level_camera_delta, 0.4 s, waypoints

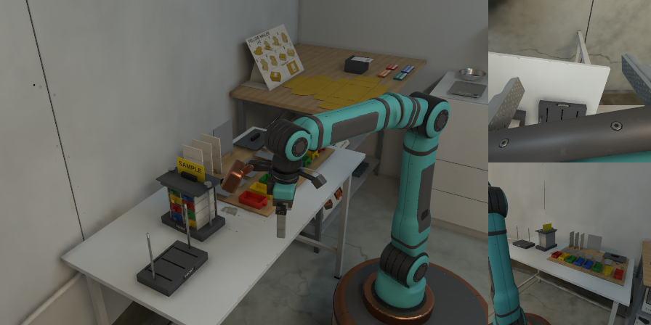R 86 702 971, -1 100 0, -21 0 -98, 110. Base. Camera 1045, -1 48 88, 100 2 0

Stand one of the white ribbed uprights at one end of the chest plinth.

R455518602501507504461 B500500500
